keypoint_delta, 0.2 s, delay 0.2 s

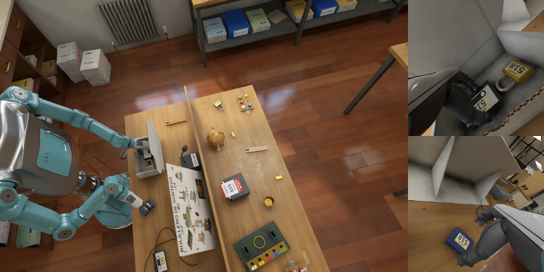R -456 1218 220, 0 100 1, 78 0 -63, 86, tips 15 -4 124, 21 97 126, 4 97 125. L -481 1286 552, 0 100 0, -97 0 -22, 58, tips 16 -7 125, 21 -80 125, 5 -81 125. Base. Camera 1311, -9 89 45, 100 10 0

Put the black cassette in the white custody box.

R500503493499500504501499493t500500500i500500500m500500500 L500506500515501503486500497t501478498i499514498m499507499 B500500500
